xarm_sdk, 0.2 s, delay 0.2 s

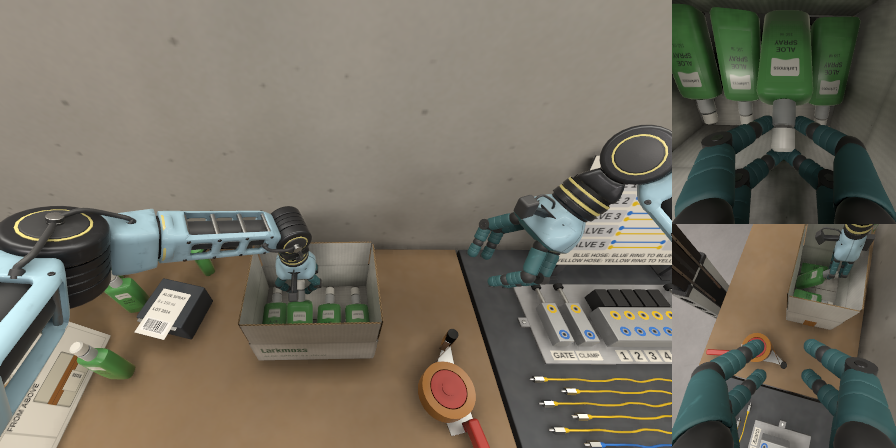R 401 -251 347, -13 49 -86, 97 26 0, 40, tips 19 -28 131, 19 28 131, -19 28 131, -19 -28 131. L 502 85 118, 10 1 -100, -3 100 0, 18, tips 19 17 130, 19 -17 131, -19 -5 129, -19 5 130. Base. Head 0 49. Camera 133 -2 756, 66 0 -75, 0 -100 0
right.set_servo_cartesian([401.0, -250.7, 347.3, -180.0, -30.2, 104.9])
right.set_gripper_position(306)
right.move_thumb(18.8, -28.0, 131.0)
right.move_index(18.6, 28.5, 131.4)
right.move_middle(-18.6, 27.6, 130.6)
right.move_ring(-18.6, -28.1, 131.2)
left.set_servo_cartesian([502.1, 84.7, 118.5, 179.8, 5.5, -178.4])
left.set_gripper_position(134)
left.move_thumb(18.5, 16.7, 129.9)
left.move_index(18.6, -17.2, 130.5)
left.move_middle(-18.6, -5.0, 129.5)
left.move_ring(-18.6, 4.8, 129.6)
base.move(0.0, 0.0, 0.0)
head.move(0.0, 48.7)

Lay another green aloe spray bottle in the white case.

right.set_servo_cartesian([400.8, -250.7, 347.4, -180.0, -30.2, 104.9])
right.set_gripper_position(305)
right.move_thumb(18.8, -28.3, 130.8)
right.move_index(18.6, 28.4, 131.5)
right.move_middle(-18.6, 27.8, 130.7)
right.move_ring(-18.6, -27.7, 130.8)
left.set_servo_cartesian([520.7, 85.6, 84.4, 180.0, 15.8, -178.3])
left.set_gripper_position(12)
left.move_thumb(18.5, -2.6, 121.1)
left.move_index(18.6, 15.7, 111.5)
left.move_middle(-18.6, 22.3, 110.8)
left.move_ring(-18.6, -22.5, 110.8)
base.move(-0.2, 0.0, 0.0)
head.move(-0.1, 48.7)
